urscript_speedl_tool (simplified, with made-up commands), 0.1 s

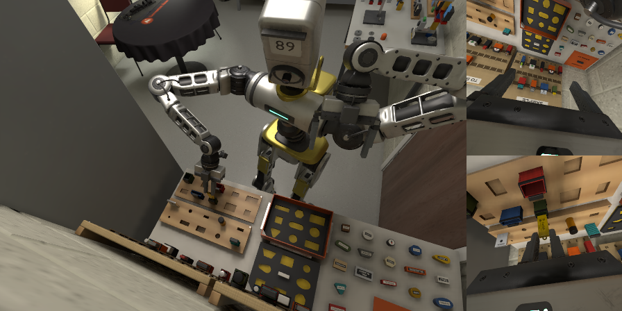R -211 848 375, -19 87 -46, 93 0 -37, 21. L 193 502 318, -15 85 -51, 96 0 -29, 110. Base. Camera 969, -11 84 53, 99 13 0

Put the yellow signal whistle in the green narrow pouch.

right: speedl(in_tool([0.076, 0.000, 0.129, 0.00, 0.00, 0.00]), a=5)
right: rq_move(220)
left: speedl(in_tool([0.000, 0.000, 0.000, 0.00, 0.00, 0.00]), a=5)
left: rq_move(0)
set_base([0.000, 0.000, 0.00])
